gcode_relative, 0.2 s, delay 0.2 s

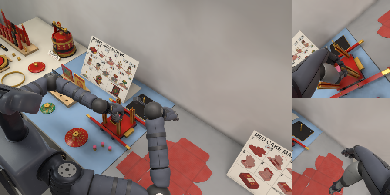R 538 -301 372, 0 0 -100, 100 0 0, 96, tips 15 -12 123, 21 106 124, 4 106 125, -13 107 122, -28 104 102. L 536 -21 168, 2 0 -100, -100 0 -2, 0, tips 20 -38 123, 21 -56 126, 6 -45 63, -10 -42 57, -22 -41 52. Camera -124 -688 1353, 55 41 -73, 64 -77 6

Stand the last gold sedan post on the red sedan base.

T1 G91 G1 X0.2 Y0.4 Z0.0
T2 G91 G1 X-0.1 Y0.2 Z14.3 A0.0 B0.0 C0.0 S8.4
T2 M100 (thumb) -2.2 4.7 0.6
T2 M100 (index) -1.5 -6.2 0.0
T2 M100 (middle) 0.0 0.5 2.5
T2 M100 (ring) 0.3 1.3 1.4
T2 M100 (little) -0.2 0.8 1.4
